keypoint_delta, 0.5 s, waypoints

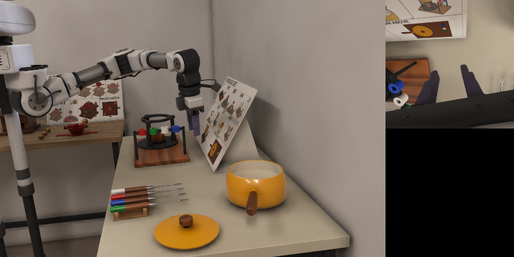R -12 296 1123, 5 99 16, 30 14 -94, 40. Base. Camera 445, -1 25 97, 100 6 0

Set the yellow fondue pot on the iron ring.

R559514352535504485465500483 B500500500
